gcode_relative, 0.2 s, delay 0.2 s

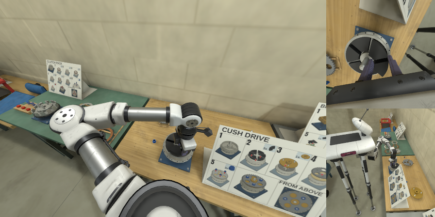R 500 -84 987, 0 0 -100, -98 -21 0, 40. Base. Camera 253 1 1467, 73 1 -68, 1 -100 0

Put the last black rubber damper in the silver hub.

G91 G1 X0.0 Y0.0 Z-4.6 A0.0 B0.0 C0.0 S26.3
